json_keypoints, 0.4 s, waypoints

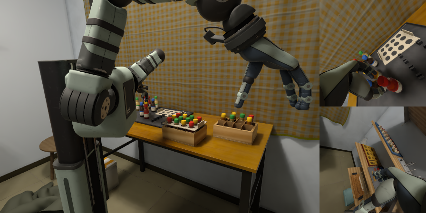R 470 -306 379, 0 0 -100, 100 0 0, 81, tips 13 -10 103, 18 89 104, 3 90 105, -11 90 102. L 52 686 140, 1 1 -100, -27 -96 -1, 34, tips 13 -16 104, 19 -63 105, 5 -62 105, -8 -34 55. Base. Camera 310 -656 472, -11 96 -27, 99 10 -4
{"right": {"points": [470.3, -306.1, 499.1, 419.8, -306.1, 379.2, 520.4, -306.2, 379.1], "thumb": [12.5, -10.3, 103.3], "index": [17.8, 89.0, 104.3], "middle": [3.3, 89.6, 105.3], "ring": [-10.5, 89.9, 102.2]}, "left": {"points": [50.2, 685.3, 259.5, 44.4, 659.8, 139.3, 58.8, 712.0, 139.8], "thumb": [12.6, -15.9, 104.3], "index": [19.5, -62.8, 104.9], "middle": [5.1, -62.4, 104.9], "ring": [-8.4, -33.7, 55.2]}, "base": [0.0, 0.0, 0.000]}

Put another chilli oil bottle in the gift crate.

{"right": {"points": [470.4, -306.0, 499.1, 420.0, -305.9, 379.1, 520.6, -306.0, 379.1]}, "left": {"points": [53.8, 688.6, 238.3, 48.0, 662.6, 118.1, 62.1, 715.5, 118.5], "thumb": [12.1, -15.2, 104.0], "index": [19.5, -62.9, 104.9], "middle": [5.1, -62.5, 104.9], "ring": [-8.5, -33.6, 55.3]}, "base": [-0.1, 0.0, 0.000]}
